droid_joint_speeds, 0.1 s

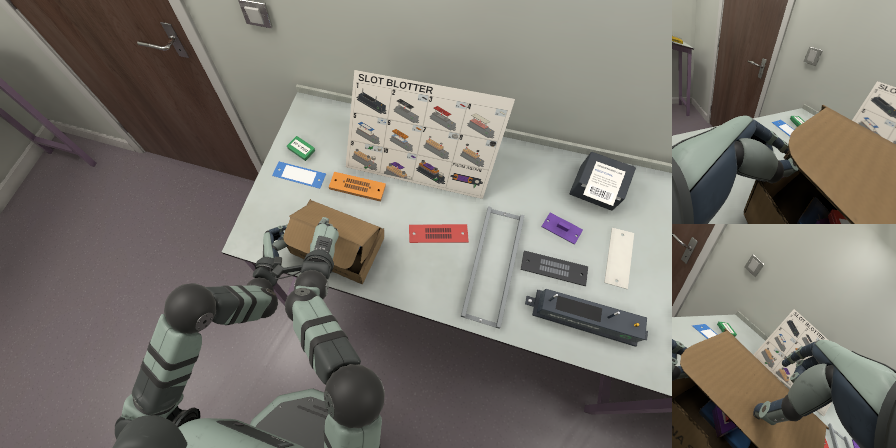R joints 145 -1 44 101 35 15 14, 590 24 188, 39 21 -90, 92 0 40, 41, tips 13 3 105, 13 75 105, 5 37 62, -9 34 55. L joints 133 -10 19 114 47 47 117, 610 132 103, 81 -47 -35, -50 -87 1, 1, tips 13 -29 105, 13 -48 106, 5 -37 56, -8 -35 49. Torso joints 701. Base. Camera 243 -245 1184, 35 23 -91, 33 -94 -11

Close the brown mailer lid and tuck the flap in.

[0.00, 0.00, 0.00, 0.01, 0.00, 0.00, 0.00, 0.50, 0.000, 0.000, 0.000, 0.000, 0.000, 0.000, 0.000, 0.000, 0.000, 0.000, 0.000, 0.000, 0.00, 0.00, 0.00, 0.01, 0.01, 0.00, 0.01, 0.84, 0.000, 0.000, 0.000, 0.000, 0.000, 0.000, 0.000, 0.000, 0.000, 0.000, 0.005, 0.012, 0.000, 0.000, 0.000, 0.00]
